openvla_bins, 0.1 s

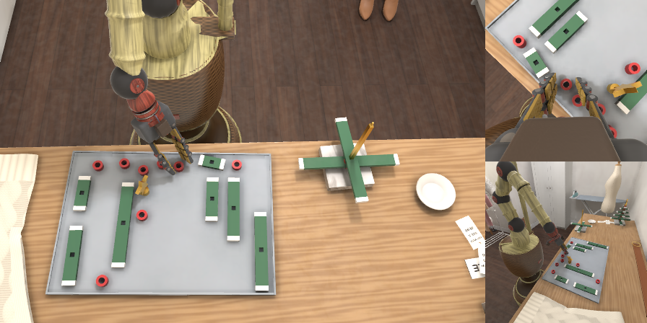R -178 1 1140, 29 66 69, -67 65 -35, 43. Base. Camera 1080, 4 -43 -90

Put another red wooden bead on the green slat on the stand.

128 128 129 128 128 128 83 128 128 128
